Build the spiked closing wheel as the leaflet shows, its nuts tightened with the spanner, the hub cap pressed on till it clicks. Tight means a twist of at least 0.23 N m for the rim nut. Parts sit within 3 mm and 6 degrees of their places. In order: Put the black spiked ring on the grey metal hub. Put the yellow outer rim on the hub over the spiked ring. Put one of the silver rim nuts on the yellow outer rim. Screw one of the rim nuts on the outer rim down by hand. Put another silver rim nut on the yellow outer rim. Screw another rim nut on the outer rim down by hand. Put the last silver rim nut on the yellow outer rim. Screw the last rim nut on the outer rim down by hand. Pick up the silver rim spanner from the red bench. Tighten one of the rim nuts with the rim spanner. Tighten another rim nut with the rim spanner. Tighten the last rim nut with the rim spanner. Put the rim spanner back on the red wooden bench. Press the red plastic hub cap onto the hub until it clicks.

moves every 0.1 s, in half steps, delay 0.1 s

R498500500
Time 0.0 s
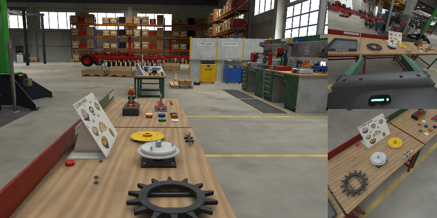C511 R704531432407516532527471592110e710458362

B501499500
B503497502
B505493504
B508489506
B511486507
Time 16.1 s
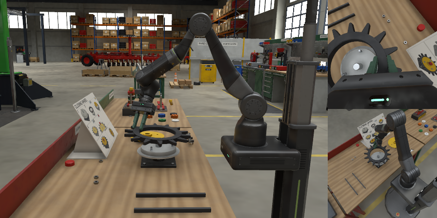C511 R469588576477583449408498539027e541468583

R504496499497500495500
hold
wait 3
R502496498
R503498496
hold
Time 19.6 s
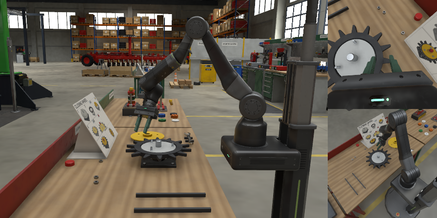C511 R472594589473582450411498545051e538471590

R507500602
R507500602500504500500
R509498602
R508498600500504500500
R508500600
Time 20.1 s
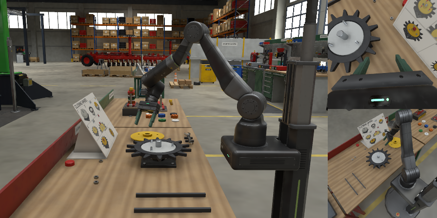C511 R474594617472582450412499548076e539475605

R508500600500504500500
R508498600
R508498600500504500500
R508506600
R507518593500502500500
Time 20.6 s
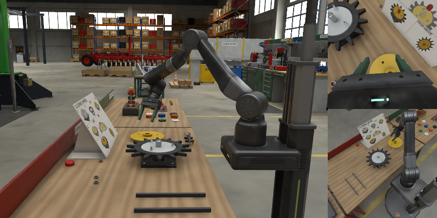C511 R475594645470582451414500551076e539483620

R506542571502502498500
R503562546502502500500
R502558521
R503540507500502500500
R502518500
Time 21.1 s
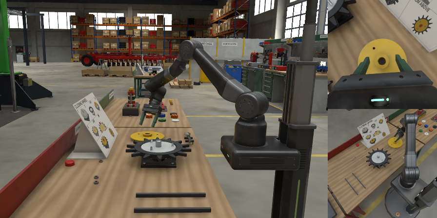C511 R476607660470582451414500552076e536495632

hold
hold
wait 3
R501498496
hold
R500496498
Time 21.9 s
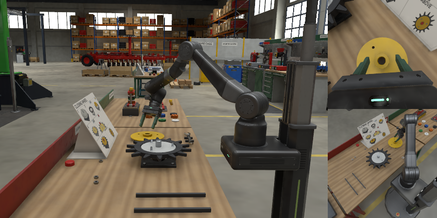C511 R476609660470582451415500552076e535497633

hold
R502498498
R503502496
R506512493
R507526487
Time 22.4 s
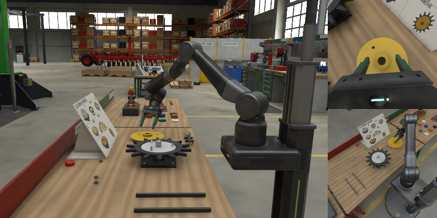C511 R476609659470582451415500552076e535497633

R506532489
R503534495
R502532498
R502526500
R502514498
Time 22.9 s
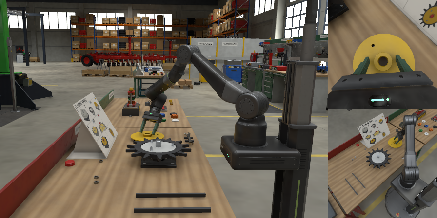C511 R476618658470582451415500552076e533501634

hold
hold
R500498498500500500460
R500498498500500500460
R502498498500500500460
hold
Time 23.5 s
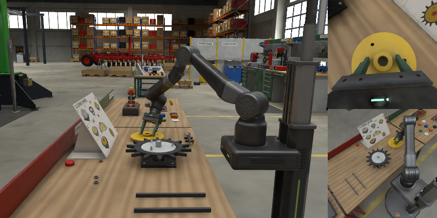C511 R476620658470582451415500552076e532502635

R502498498500500500460
R502498498500500500460
R500498498500500500490
R500498498500500500490
R500498498500500500490
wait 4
R502476498
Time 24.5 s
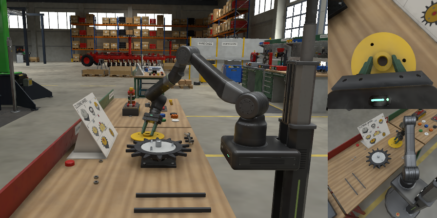C511 R476620658470582451415500552055e532502635

R503450496
R504422489
R507406475502502500500
R509408455500506500500
R514422433500508502500
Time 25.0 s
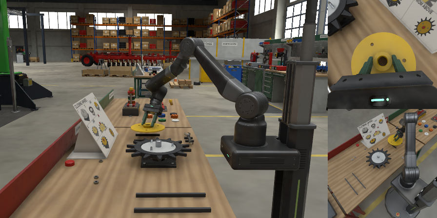C511 R477603654470582452416500554055e537492629

R515446417500510502500
R517466408500512500500
R519482402498512500500
R521490398498512500500
R521496398498512500500
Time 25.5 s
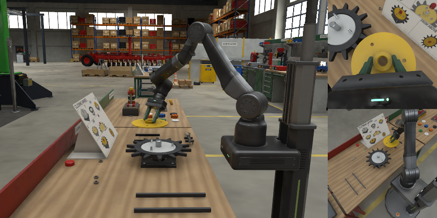C511 R481593630464582456422500563055e545475613

R521496398500512500500
R521496400500512500500
R521494400500514500500
R521496400498514500500
R521496398498512500500
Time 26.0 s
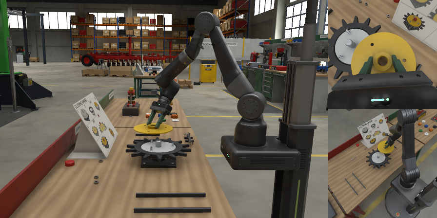C511 R487593603459582461431500573055e550465597

R521496398500512500500
R521494400500512502500
R520494404498512502500
R518496414498510500500
R515502438500506500500
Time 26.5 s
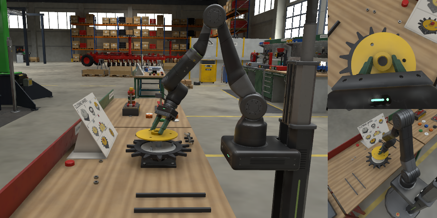C511 R492593576454582466441500580055e556460582

R510504463500504500500
R505502485
hold
hold
R502496500
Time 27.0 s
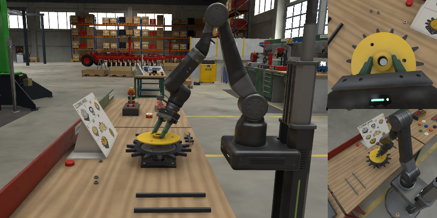C511 R493594569454582467443500582055e556459577

hold
hold
hold
R502498500
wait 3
R504508503500502502500
R504518503502502502500
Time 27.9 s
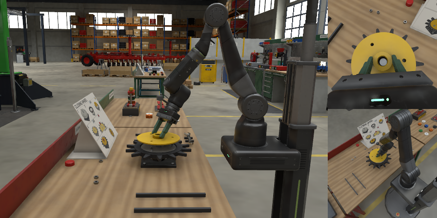C511 R493595569453582467443500582055e556459577

R504520503
R504518501
R502518500
R502518500
R504518501
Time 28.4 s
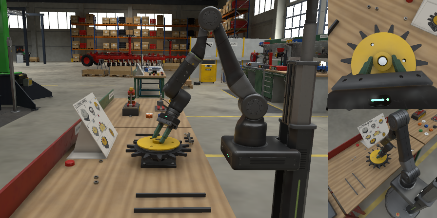C511 R493601569452582469444499583055e550462579

R502516500
R502508500
hold
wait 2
R502500500502500500518
hold
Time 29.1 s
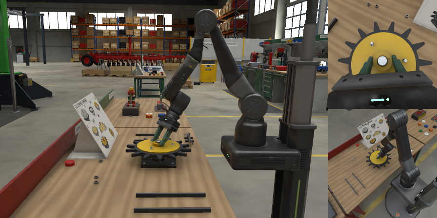C511 R493604569453582467444500583055e546465581

hold
hold
hold
hold
R500486498
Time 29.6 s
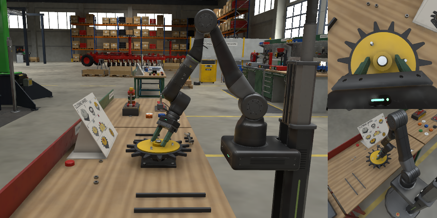C511 R493604569453582468444500583073e546465581

R500464498502498500500
R491454496502490498463
R477458495503478495500
R466474495506470493500
R462488494508468493500
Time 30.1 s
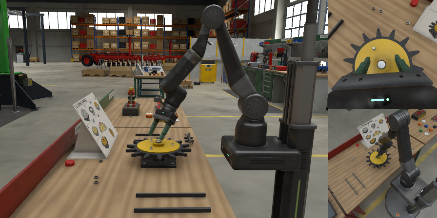C511 R490595569459584464434500575062e552461577

R462498494510468492500
R462500496510466492500
R462500496509466494500
R462502496509466496500
R462500496509466496500
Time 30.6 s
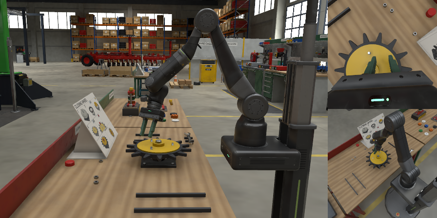C511 R479595567477589462414500551036e545465575

R462500496511466496500
R462500496511464496500
R462500496511466496500
R462500498511466498500
R462500496511466498500
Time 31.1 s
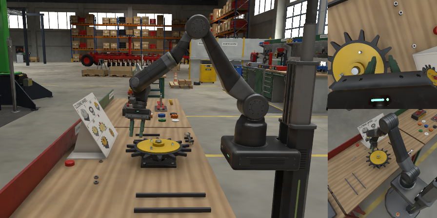C511 R468596566493594466402500520036e536472572

R462498498512466501500
R460498498512466501500
R460500498510466500500
R459500500512466502500
R459500500512466502500
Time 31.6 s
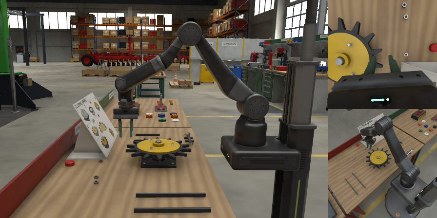C511 R456596566503597475401500486036e527479569

R460500498512466502500
R457500499511466504500
R457498499509464504500
R459498500509464504500
R457498499511466506500
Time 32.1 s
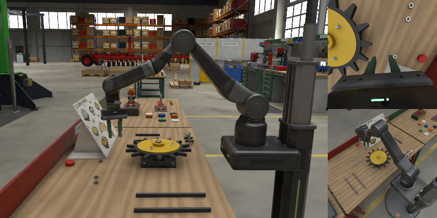C511 R444596566507599487411500454036e519487565

R457502499511466508500
R457506499509466508500
R457524499509468508500
R460552498509468508500
R467574499505474507500
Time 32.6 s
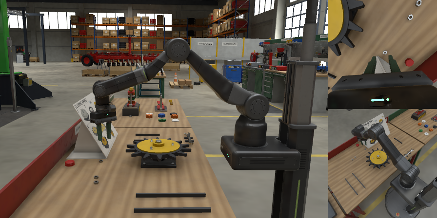C511 R432600565503600498430500428036e513496561

R480586500503484505500
R492578500
R498556500
R502532500500500502500
hold
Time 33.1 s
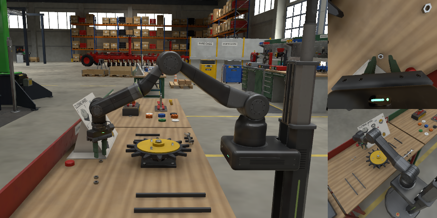C511 R428619565501600500438500422036e506510559

hold
R502498500
hold
R503506505500502500500
R504516509500504500500
R502522511500504500500
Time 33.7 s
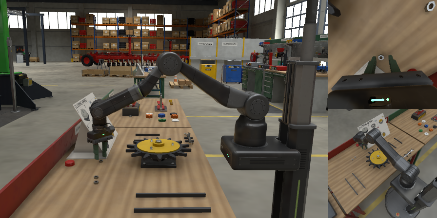C511 R428621566500600500437500422036e505511559

R501522506
R502516502
hold
hold
R502498500500500500465
